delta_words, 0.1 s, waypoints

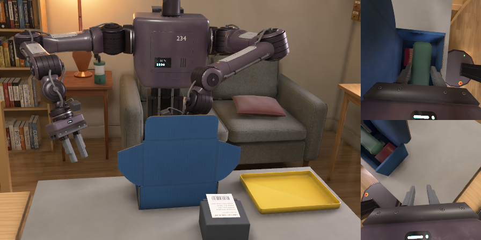R -284 567 1057, 39 88 -27, -57 0 -82, 30. L 4 595 1101, -33 94 -6, -18 0 98, 51. Base. Camera 1493, 2 38 92, 100 -4 0

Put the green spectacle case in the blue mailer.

R near 1 tipaway 0 L left 1 down 54 tipaway 0 close 10 B500500500
